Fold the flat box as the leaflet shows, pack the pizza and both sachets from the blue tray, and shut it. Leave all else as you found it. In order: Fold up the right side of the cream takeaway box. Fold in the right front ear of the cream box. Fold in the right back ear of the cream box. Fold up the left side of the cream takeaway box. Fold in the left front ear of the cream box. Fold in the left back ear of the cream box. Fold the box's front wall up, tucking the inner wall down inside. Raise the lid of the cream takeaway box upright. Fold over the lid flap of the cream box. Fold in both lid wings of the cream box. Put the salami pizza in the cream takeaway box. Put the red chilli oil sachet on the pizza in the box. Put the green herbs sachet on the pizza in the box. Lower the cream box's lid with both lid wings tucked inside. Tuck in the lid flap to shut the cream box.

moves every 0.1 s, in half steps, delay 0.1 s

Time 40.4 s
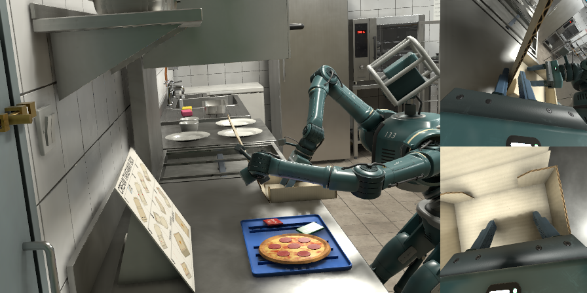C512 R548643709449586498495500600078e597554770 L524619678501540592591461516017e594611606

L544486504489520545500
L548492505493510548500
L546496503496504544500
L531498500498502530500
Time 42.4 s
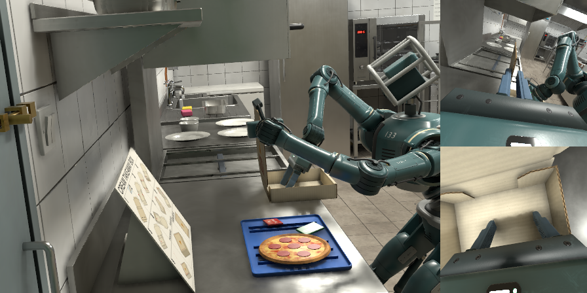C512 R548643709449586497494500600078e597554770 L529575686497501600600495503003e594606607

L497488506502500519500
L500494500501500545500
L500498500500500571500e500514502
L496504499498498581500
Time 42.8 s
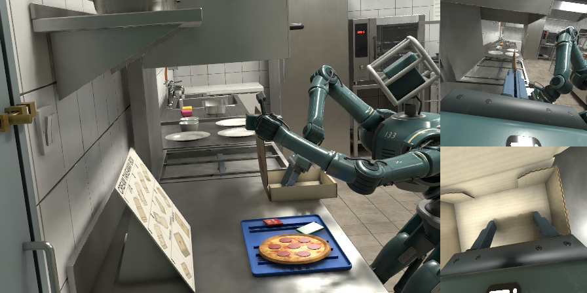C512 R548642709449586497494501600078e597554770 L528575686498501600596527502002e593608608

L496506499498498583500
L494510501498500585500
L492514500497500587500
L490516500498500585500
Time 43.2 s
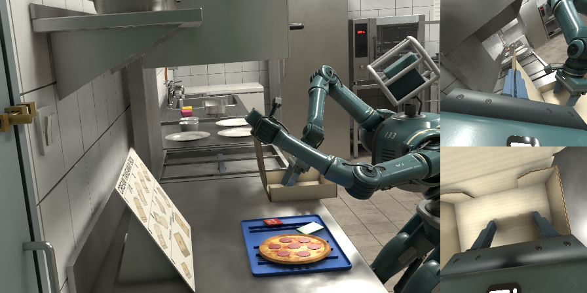C512 R548642709449586496494501600078e597554770 L528576686498501600568574501002e592611609

L488520500498500585500
L485522501498500585500e496518511
L483524503498498585500
L479524504496498583500
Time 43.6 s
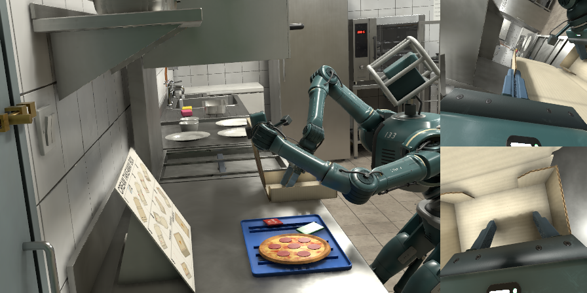C512 R548643709449586497494500600078e597554770 L525580686498500600509600500002e591616612

L476524506497498577500
L485518505499498549500
L495508505498498510500
L505496505501498465500
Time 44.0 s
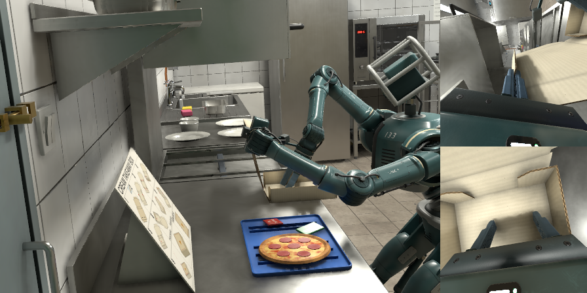C512 R548643709449586497495500600078e597554770 L522583686498500600466594500002e589618616

L515486507502498429500
L517480505503498413500
L515478505503498409500
L513480505505498409500e513480476
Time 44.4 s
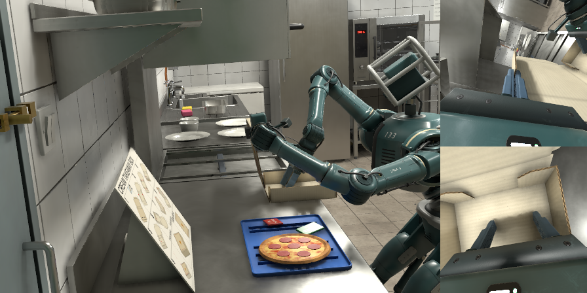C512 R548643709449586497495500600078e597554770 L526580686498500600518598500002e590616613

R504506501498500498493 L511478504504498415500
R509468504494496499500 L506486503504498450500
R512426511485492501491 L502494500503498484500
R510408522481484504500 L500502500501500496500
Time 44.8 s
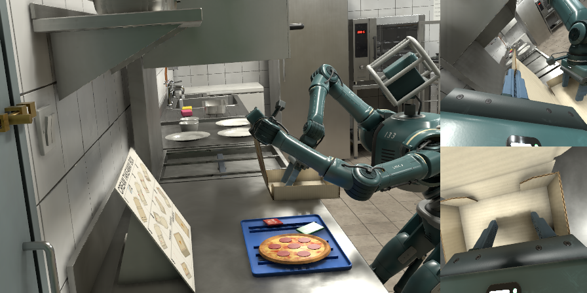C512 R549637710449586493493504600067e599553773 L527576687497500600562579502002e592612610

R503418537482474507495
R491442559484458511500
R481462576483444513495
R478476579485440513500e526614650
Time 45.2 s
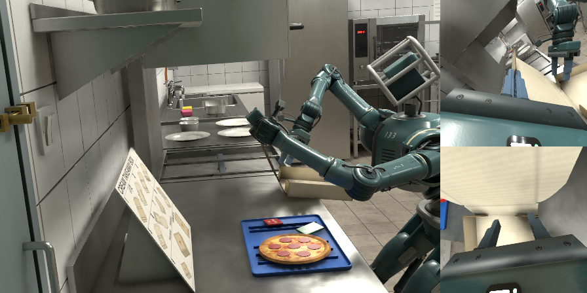C512 R548621723450579464461517591054e608561808 L528576687497500600563578502002e592612610

R479476577485442513495e525632625
R475478575487444514500e519632593
R469480567487444516500e509610557
R461486556485440515494e493584525
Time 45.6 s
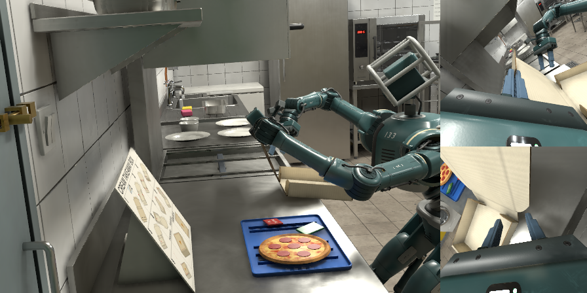C512 R543616739464568437425520563049e612588829 L528576687497500600563578502002e592612610

R451490531481436513500e465558493
R444494507479436512494
R442496493479438512500
R448498484482444511493
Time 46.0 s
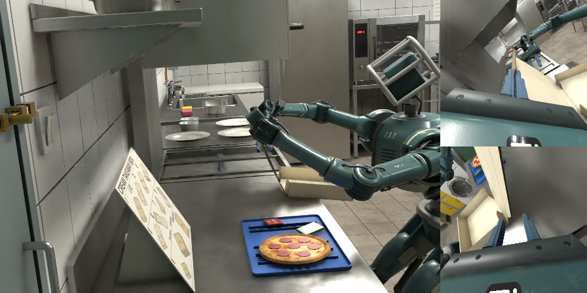C512 R531614742495555417403518518037e600598822 L527576687497500600563578502002e592612610

R462500456486462509500
R476500432491478506485
R490496447 L504500503
hold
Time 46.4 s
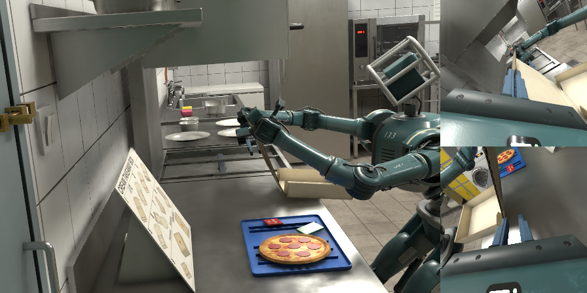C512 R526615735511549414401515496016e589601811 L527575684495501600562578502002e593611609

hold
R498500498500504500485
R500498500500502500500
hold
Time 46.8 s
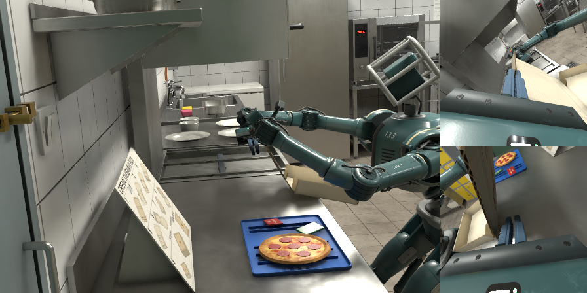C512 R526613732510548413401514497000e588601809 L528576687497499600563578502002e592612610

hold
hold
hold
L500500500499500496512
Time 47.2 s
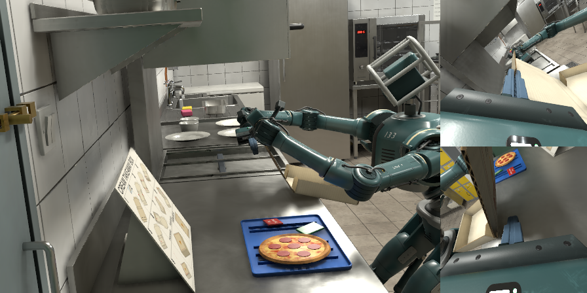C512 R526613732510548413401514497000e588601809 L528576686497499600563578502002e592612610

L501500496500500492526
L501498482500500492500
L501500464500500492517
L500502437501500486500
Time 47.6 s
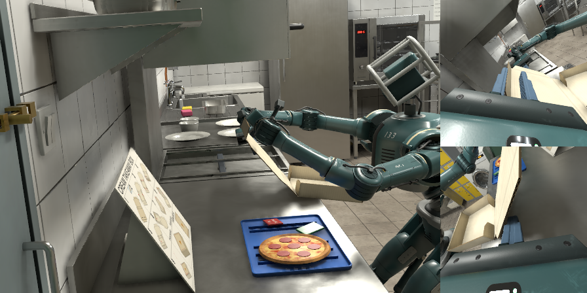C512 R526613732510548413401514497000e588601809 L528576682497500600567574502034e593612608

L499506420499498475500
L502518429493492460500
L504528446488486445500
L506534456486484438500
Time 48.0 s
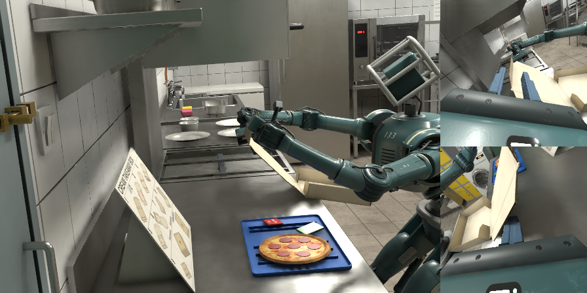C512 R526613732510548413401514497000e588601809 L528579669493504600583556503034e597611603

L507540463486482438500
L506554471482482444500
L506566481479482449500e527486475
L505582495474480454500e527488477
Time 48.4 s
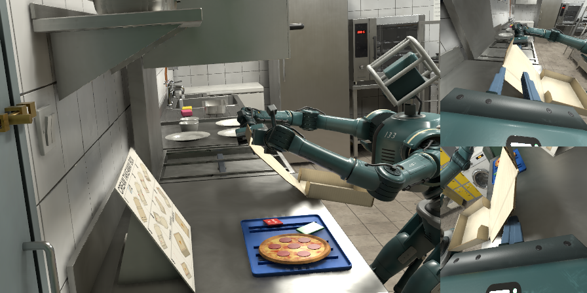C512 R526613732510548413401514497000e588601809 L529589661486522596598516511034e604609595

L505592505473480462500e518494483
R500500500 L504592509474482466500
L503584507476484469500
L503554505483490480500
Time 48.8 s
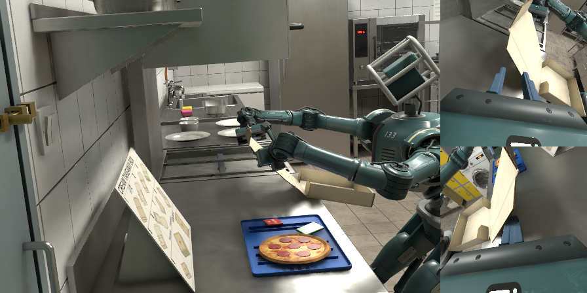C512 R526613732510548413401514497000e588600809 L530611662482548586596488526034e608607591

L501524504491496492500
L500506502498498498500
L500502500
hold
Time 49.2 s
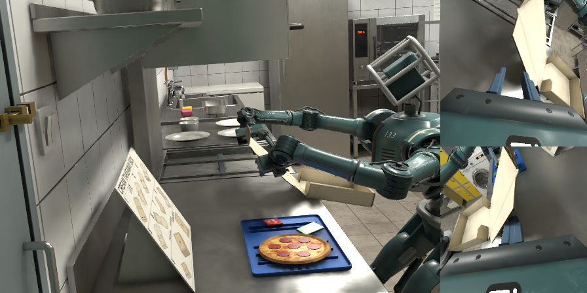C512 R526613732510548413401514497000e588600809 L530614663482552584595486529034e608607591

hold
L513506498504510480503
L525514497508518461500
L529516497511520453500
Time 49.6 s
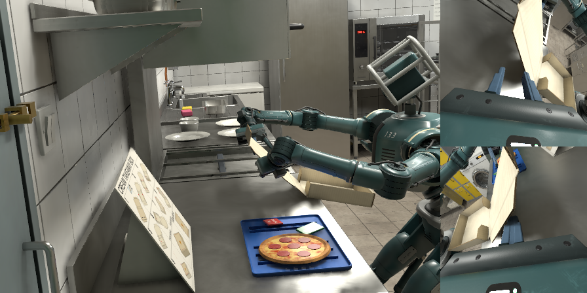C512 R526613732510548413401514497000e588600809 L533616662496551586593471522037e606608594

L531516498511520453500
L531516498511522453500
L526516501509520455500
L521512520506516467500
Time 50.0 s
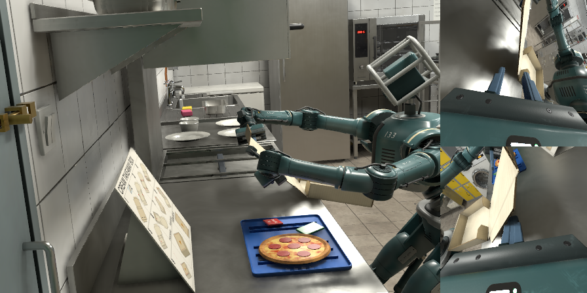C512 R526613732510549413401514497000e588600809 L539619661522542588582442507037e601610598

L516506544505510476500
L508502554502504488500
L502502553501502496487e489496514
L500500533e497494507
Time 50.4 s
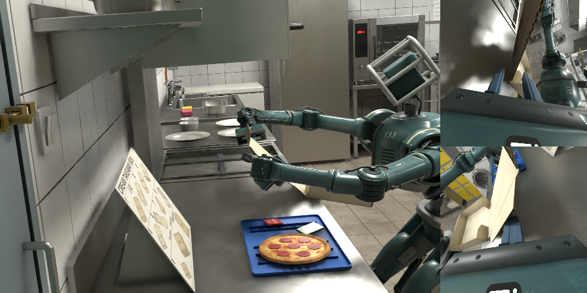C512 R526613732510549413401514497000e588600809 L542620671534535587572430500037e596612604

hold
R500500500
L498500500500500502488
hold
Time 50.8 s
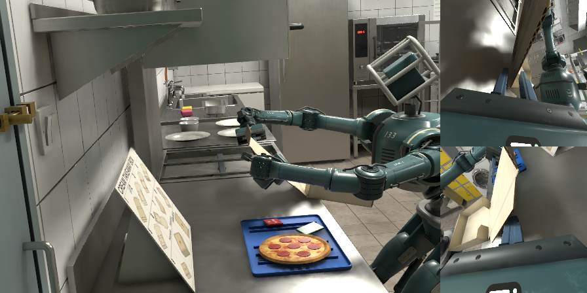C512 R526613732510548413401514497000e588601809 L542620673534535587572431499015e595611605

L500500500
hold
L500500500500500500488
L500500500
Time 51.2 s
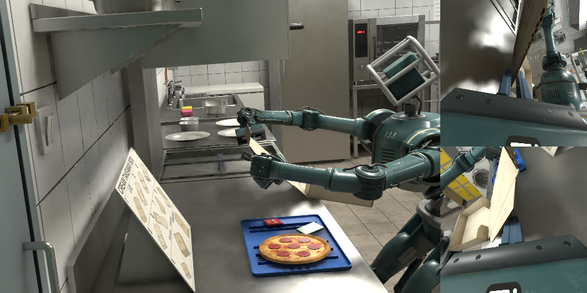C512 R526613732510548413401514497000e588601809 L542620673534535587572431499008e595611605

hold
hold
hold
hold
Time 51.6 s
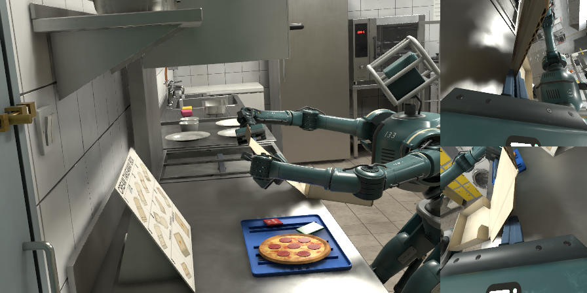C512 R526613732510548413401514497000e588601809 L542620673534535587572431500002e595611605

R497502538500500500510
R496506573501500496517
R509510561501500484500
R525510529502500470514
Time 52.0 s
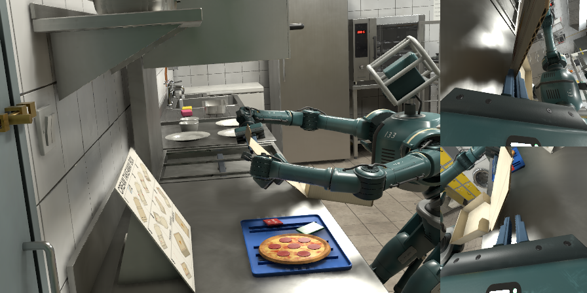C512 R525614742511548413402517497014e590601811 L542620673534535587572431499002e595611605

R535512511502500460500
R538512505501502455508e501498504
R538512503502502456500e507502507
R538508501502500460506e505508507
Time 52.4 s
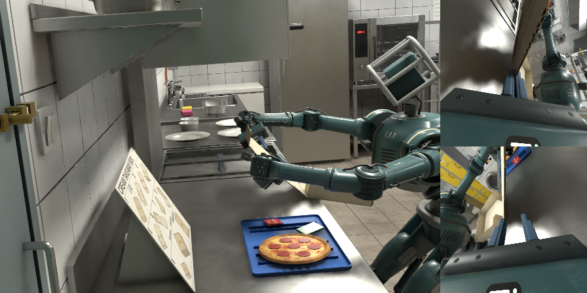C512 R534617744526543414413550499032e591602814 L542620673534535587572431499002e595611605

R534508494501500464500
R527508487500500469500
R516506489500500482500
R507502493500500492500
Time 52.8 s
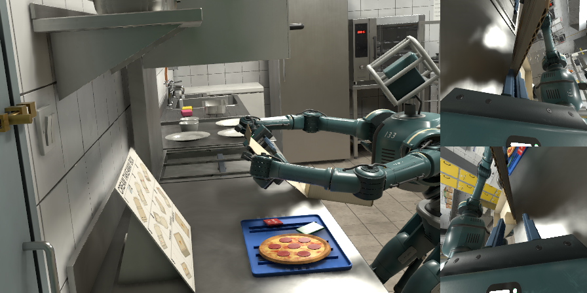C512 R540619743535537414426567498038e592604814 L542620673534535587572431499002e595611605

R502500498501500496500
hold
hold
R500500482500500502496
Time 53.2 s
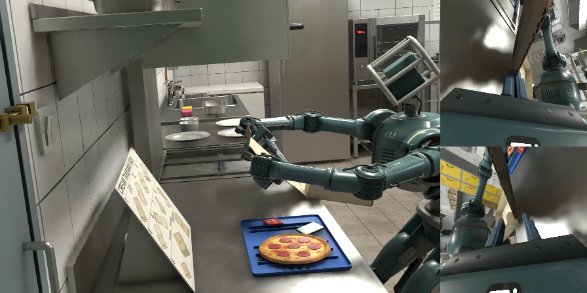C512 R540619742536536414428569499038e591604814 L542620673534535587572431499002e595611605

R501500462502500502492
R501502453
R500500459500502502500
R501500476
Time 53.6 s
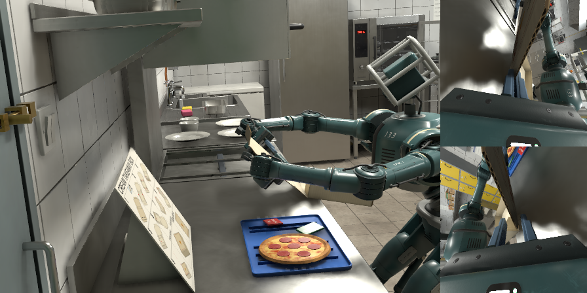C512 R540619733535537414427568499030e589604812 L542620673534535587572431499002e595611605

hold
hold
R500500502500500500490
hold
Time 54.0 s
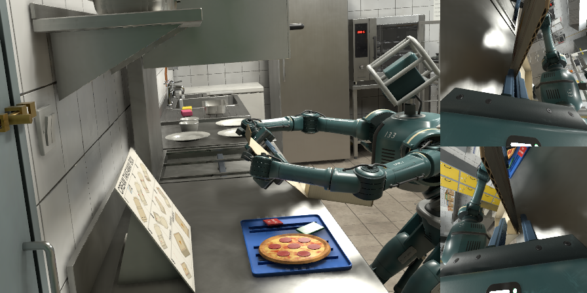C512 R540619732535537414427568500028e589604812 L542620673534535587572431499002e595611605

R500500500
hold
R500500500500500500490
hold
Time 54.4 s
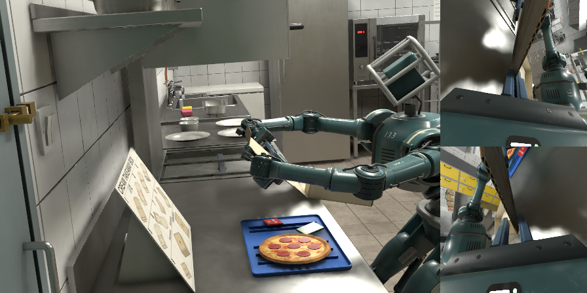C512 R540619732535537414427568500015e589604812 L542620673534535587572431499002e595611605

hold
hold
R500500500500500500490
hold
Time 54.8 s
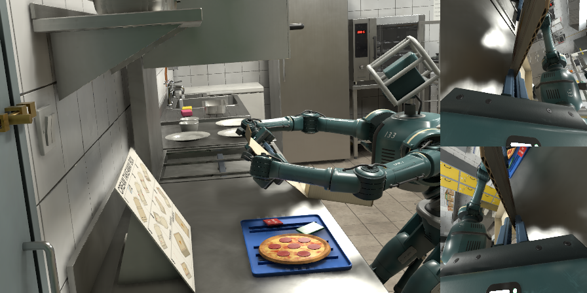C512 R540619732535537414427568500005e589604812 L542620673534535587572431499002e595611605

hold
hold
hold
hold
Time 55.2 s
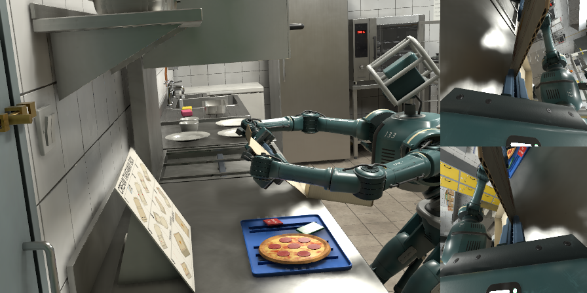C512 R540619732535537414427568500002e589604812 L542620673534535587572431499002e595611605

R474500497500498502500 L474500497500498502500
R450500494499498504500 L451500492499496506500
R440502492501498506500 L440500492498496508500
R442500495501498506500 L442498493498496510500
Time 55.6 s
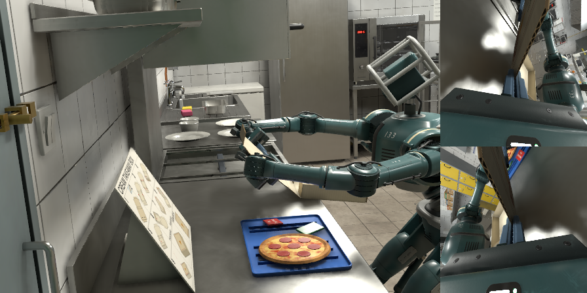C512 R532619731535537414425566498002e584604803 L533620672532537587574433501002e590609613

R448498496500498510500 L451494492499496514500
R452496495501496516500 L457492492498496520500
R458492494502496523500 L465488491499496526500
R468490496501498529500 L473488491498496530500
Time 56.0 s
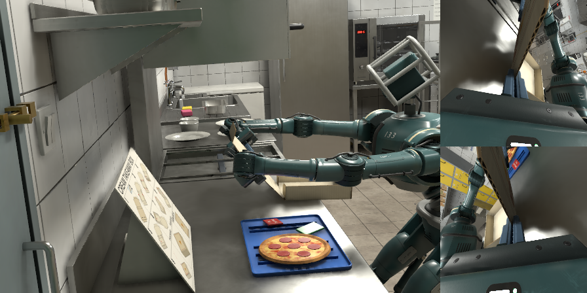C512 R521617730532541414417556496002e578603788 L524619671525541588583444503002e585605624

R482488497500498531500 L485488493498498532500
R492488498500498531500 L495488495498498532500
R500490500500498533500e516484542 L505488497498498532500
R506492501500500533500e520486553 L511490498498500532500
